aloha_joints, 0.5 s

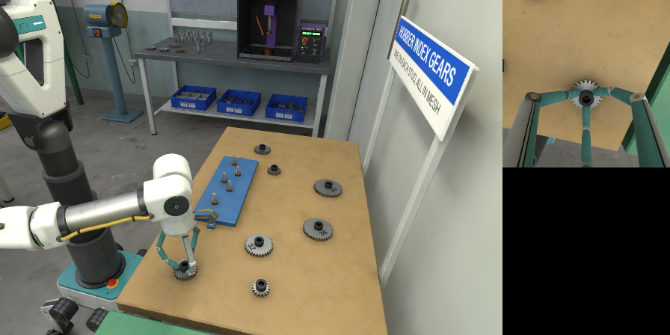R joints 36 35 -41 88 -133 96 -46, 517 -185 25, 0 0 -100, -21 -98 0, 27, tips 0 -19 200, 18 10 199, -18 10 199. Torso joints 465. Base. Camera 804 -653 694, -20 81 -56, 97 26 3
[0.629, 0.605, -0.723, 1.528, -2.320, 1.679, -0.811, 0.16, 0.000, -0.019, 0.200, 0.018, 0.010, 0.199, -0.018, 0.010, 0.199, 0.465, 0.000, 0.000, 0.000]

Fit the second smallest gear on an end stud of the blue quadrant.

[0.628, 0.605, -0.723, 1.529, -2.320, 1.678, -0.810, 0.04, 0.000, 0.001, 0.192, -0.007, -0.004, 0.189, 0.007, -0.004, 0.189, 0.465, 0.000, 0.000, 0.000]
